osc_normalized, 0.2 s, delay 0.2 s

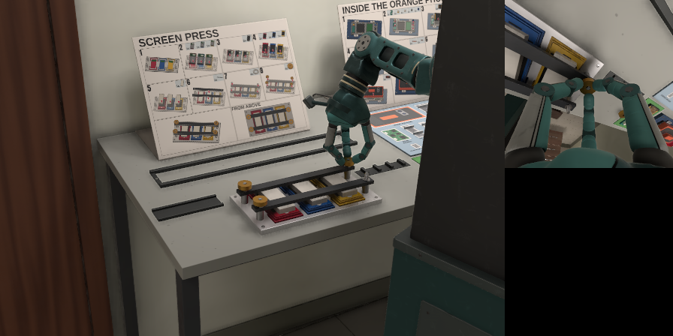R 205 471 927, 10 -2 -99, 96 -26 11, 18, tips 0 -20 152, 13 8 150, -15 9 150. Base. Camera -906 -304 1596, 64 62 -46, 70 -72 1

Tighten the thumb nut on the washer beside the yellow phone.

[-0.002, -0.001, 0.003, 0.001, 0.003, -0.588, 1.00, 0.000, 0.000, 0.000, 0.003, 0.005, 0.007, -0.007, 0.001, 0.008, 0.000, 0.000, 0.000]
